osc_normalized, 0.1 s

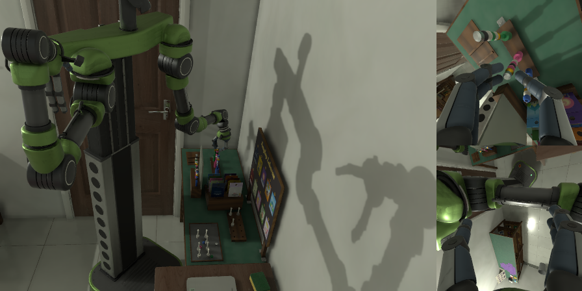R 189 -403 1703, -23 36 -90, 56 -71 -42, 126, tips 0 -75 146, 12 74 147, -12 74 147. L 95 659 887, -25 -1 -97, 97 1 -25, 19, tips 0 19 146, 12 -18 147, -12 -18 147. Base. Camera 1021 -940 2165, -42 71 -56, 83 55 9

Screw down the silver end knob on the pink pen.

[0.000, 0.000, 0.000, 0.000, 0.000, 0.000, -1.00, 0.000, 0.000, 0.000, 0.000, 0.000, 0.000, 0.000, 0.000, 0.000, -0.002, 0.006, 0.000, 0.001, -0.002, 0.334, 0.69, 0.000, 0.000, 0.000, 0.000, 0.000, 0.000, 0.000, 0.000, 0.000, 0.000, 0.000, 0.000]
